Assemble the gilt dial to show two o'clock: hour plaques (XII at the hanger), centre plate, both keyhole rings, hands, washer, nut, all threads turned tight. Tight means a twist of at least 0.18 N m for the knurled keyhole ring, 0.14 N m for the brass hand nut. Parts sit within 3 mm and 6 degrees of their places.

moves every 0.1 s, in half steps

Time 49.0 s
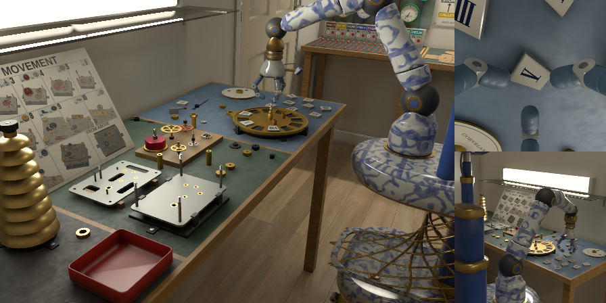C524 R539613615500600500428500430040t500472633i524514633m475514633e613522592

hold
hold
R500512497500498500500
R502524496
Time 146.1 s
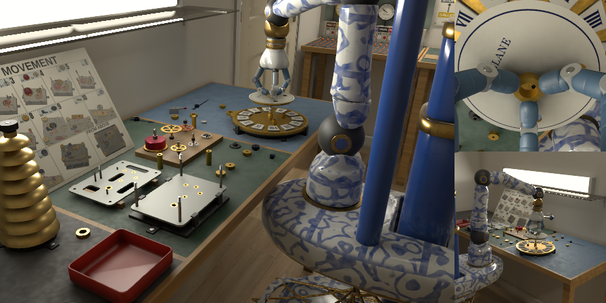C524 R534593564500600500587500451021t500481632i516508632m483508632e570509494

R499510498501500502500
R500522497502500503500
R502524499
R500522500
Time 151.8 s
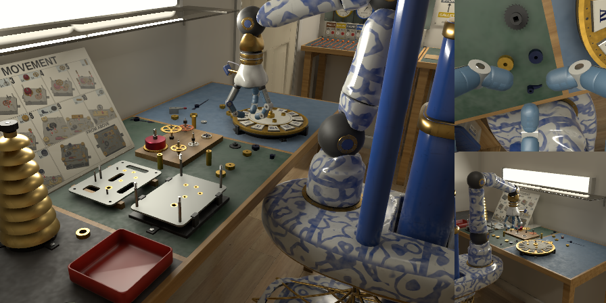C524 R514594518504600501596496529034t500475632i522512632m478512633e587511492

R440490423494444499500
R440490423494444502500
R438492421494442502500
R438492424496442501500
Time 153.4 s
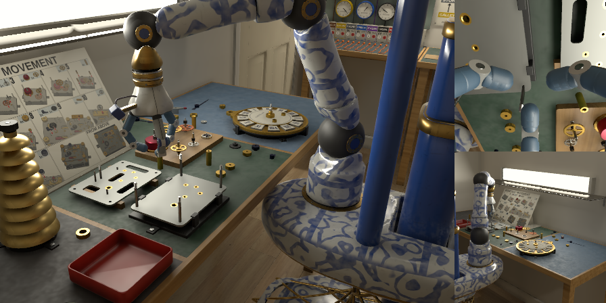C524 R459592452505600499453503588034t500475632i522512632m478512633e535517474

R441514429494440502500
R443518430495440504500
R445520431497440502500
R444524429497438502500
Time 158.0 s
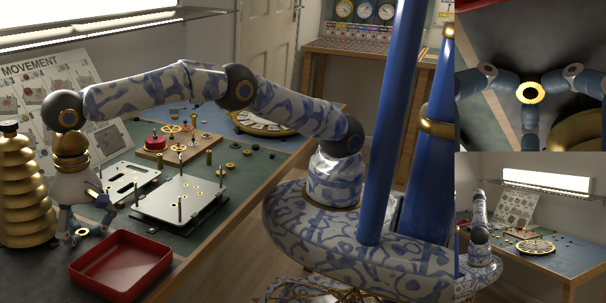C524 R430619416500600500404500471023t500481633i517510633m483510633e501555455

Rt500501498i497498497m503498498
Rt500503497i494496495m506496496
R500498503t500506495i492495493m509495493
R501486514500494500500t500506497
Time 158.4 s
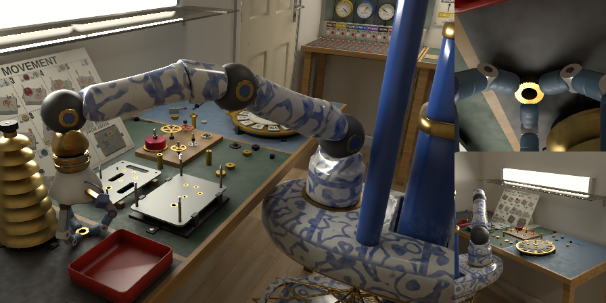C524 R430619416500600500404500471021t500481632i515509632m483509632e501555455

R501472529498486501500t500505497i493496495m508496495
R506458553498476501500i493496496m508497496
R512450575500470500500
R526448587502470499500
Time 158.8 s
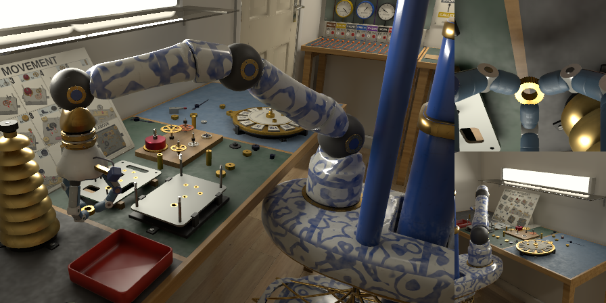C524 R431611427499600499411499455020t500481631i515509632m484509631e505544463

R543452597502472499500
R557460600502476499500
R564468599502480499500
R571476599502486499500
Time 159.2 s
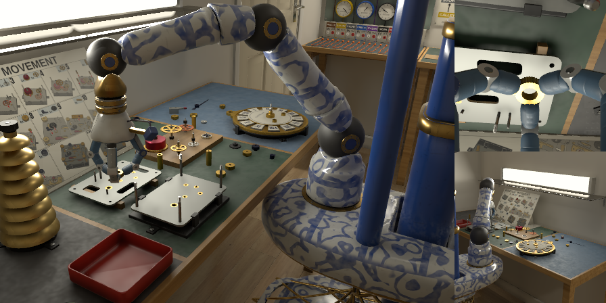C524 R443602449499600500421499439020t500481631i515509632m484509631e519526477

R577480597500488497500
R579484593500488497500
R582488594503490498500
R587492593503492498500
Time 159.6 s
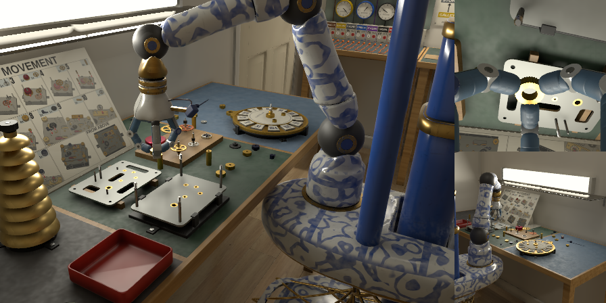C524 R458599467500600500426499433020t500481631i515509632m484509631e538515486

R587496593502492499500
R585496591502492499500
R587498593500492497500
R585500591500492497500
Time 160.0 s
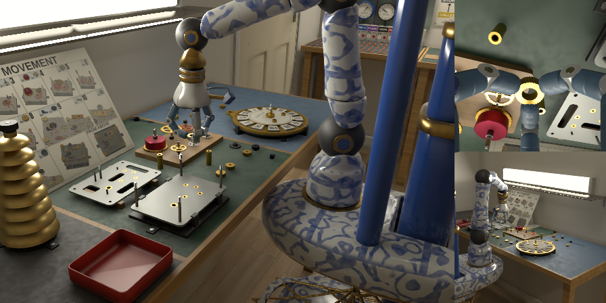C524 R480598490499600500431499428020t500481631i515509632m484509631e558510488

R585500591503494498500
R587502590503494498500
R585504591502492499500
R587504593502490499500
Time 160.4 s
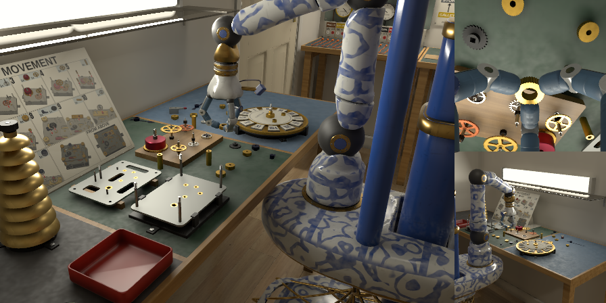C524 R500599510499600500436500424020t500481631i515509632m484509631e573509486

R587504593502490499500
R584506592502490499500
R585510594503490498500
R582512594502486496500
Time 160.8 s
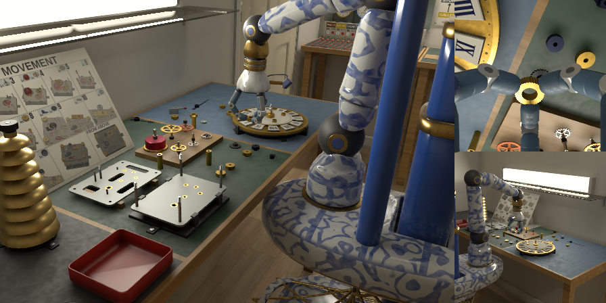C524 R519601530498600501442499418020t500481631i515509632m484509631e581510485

R578514592500484497500t500504498i493495495m508496495
R567516583502482499500
R555518569503480498500
R535518551503482498500
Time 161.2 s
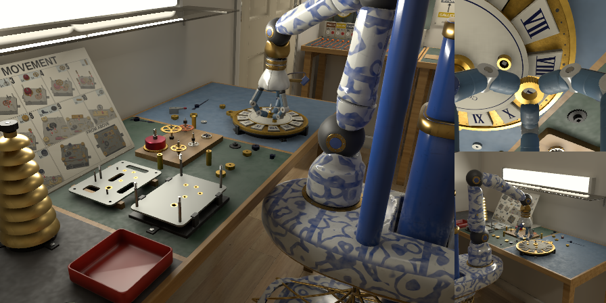C524 R534605547499600500455499411020t500481632i516508632m484509631e579510487

R520514535502486499500
R510508520502490499500
hold
hold
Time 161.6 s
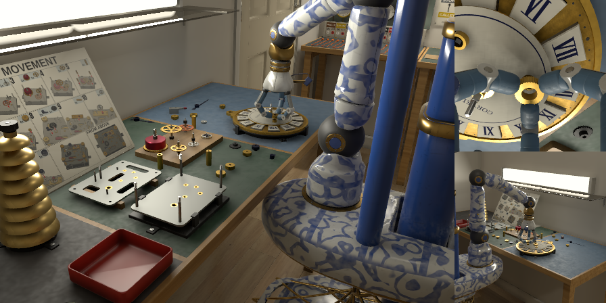C524 R537607552499600500462500408020t500481632i516508632m484509631e576509489

hold
hold
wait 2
Rm507495496
R500498500
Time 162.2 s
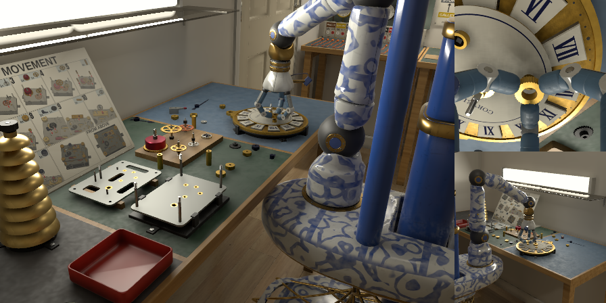C524 R536607552499600501461500408020t500481632i515508632m484509631e576509489

hold
hold
hold
R497504500
R497508500
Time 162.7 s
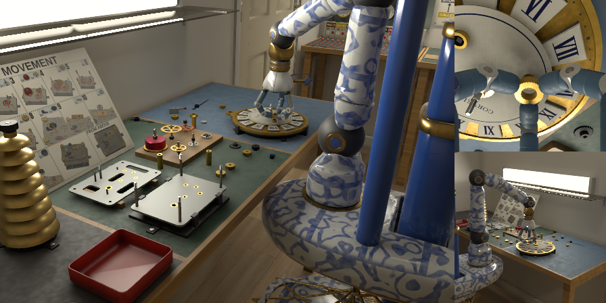C524 R536607552499600501461500408020t500481632i515508632m484508631e576509489

R497510500
R497510500
R497508500
R500508500
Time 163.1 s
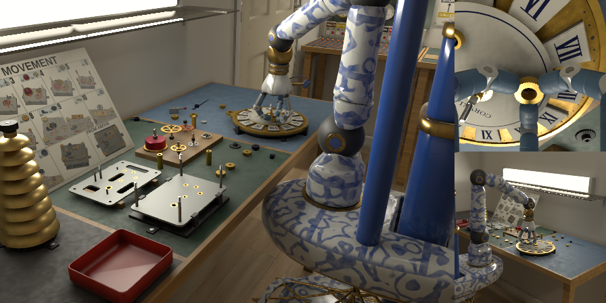C524 R536609552499600501461500408020t500481632i515508631m484508631e574509490

R500508500
R500496500
hold
hold
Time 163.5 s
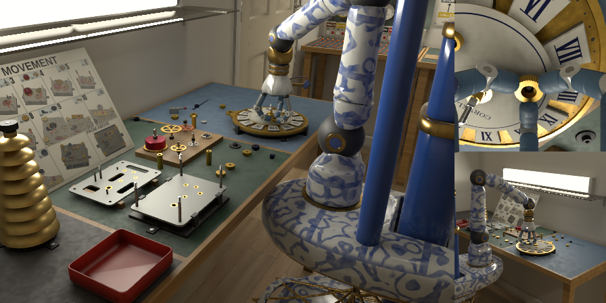C524 R536609552499600501461500408021t500480632i516508632m484508632e575509490

hold
hold
hold
R500502500
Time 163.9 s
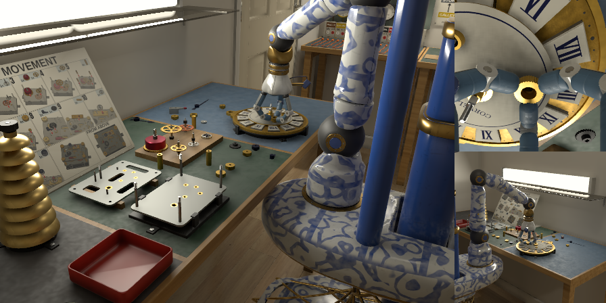C524 R536609552499600501461500408021t500480632i516508631m484508632e575509490

hold
R500504500
R499506498
hold
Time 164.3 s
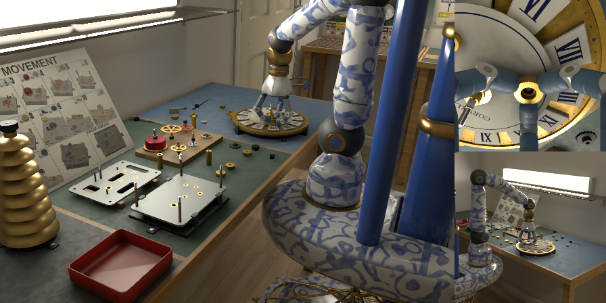C524 R536610552499600501461500408020t500480632i516507631m484508631e574509490

hold
R498502501500536500500t500506497i494496496m507497496
R498502501500570500500
R497502500499580498500
